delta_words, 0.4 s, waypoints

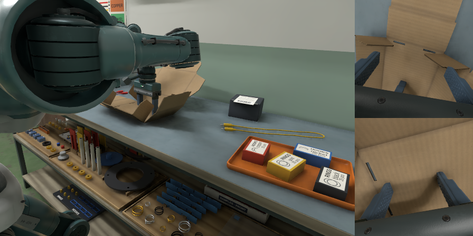R -109 292 864, 0 100 0, -74 0 67, 75. L -213 198 994, -13 98 -14, 66 19 73, 110. Base. Camera 307, 1 34 94, 100 -4 0

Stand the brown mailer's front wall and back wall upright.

R down 14 near 1 tipaway 0 open 1 L left 28 down 15 near 29 tipnear 2 tipleft 1 B500500500
